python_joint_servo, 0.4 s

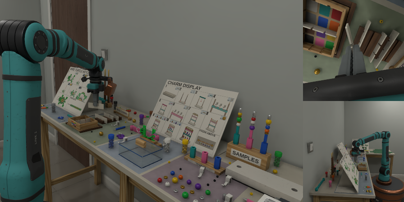R joints -32 0 105 0 75 94, 563 310 910, 0 0 -100, 88 47 0, 2. Base. Camera -167 -714 1233, 74 63 -23, 65 -76 5
arm.servo_j([-0.556, 0.002, 1.833, -0.007, 1.303, 1.640])
arm.gripper.move(0.002)
base.move(0.000, 0.000, 0.000)

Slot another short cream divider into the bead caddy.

arm.servo_j([-0.624, -0.050, 1.905, 0.001, 1.286, 1.128])
arm.gripper.move(0.000)
